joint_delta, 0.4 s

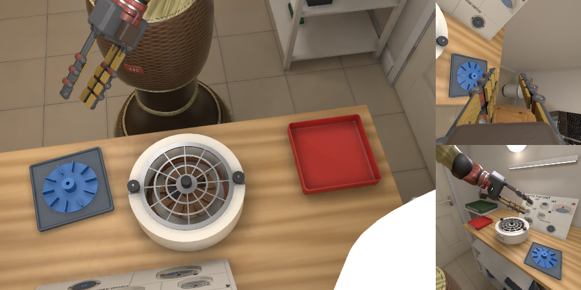R joints -31 -23 39 117 -83 44 47, 534 79 318, 75 -36 -56, 36 -49 79, 40. Torso joints 246. Camera 942 459 1025, -45 -12 -88, -25 97 0

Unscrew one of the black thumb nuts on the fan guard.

R537529466416755455663500
